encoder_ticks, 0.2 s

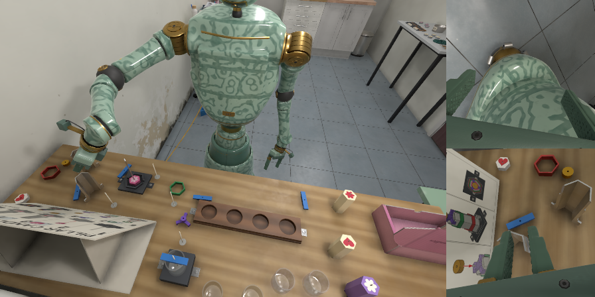R joints 78 40 -70 76 83 -131 -30, 599 -418 988, 16 -62 -77, -97 -25 0, 20. L joints -27 3 16 49 109 -30 124, 39 289 473, 39 -18 -90, 61 -68 40, 110. Torso joints 336. Base. Camera 931 103 1522, -68 -11 -72, -18 98 3
2931,2506,1250,2914,2993,554,1706,20,1746,2077,2228,2603,3288,1711,3456,110,336,0,0,2048

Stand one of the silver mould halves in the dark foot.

2928,2505,1249,2914,2987,560,1702,20,1746,2077,2229,2602,3288,1711,3456,110,336,0,0,2048
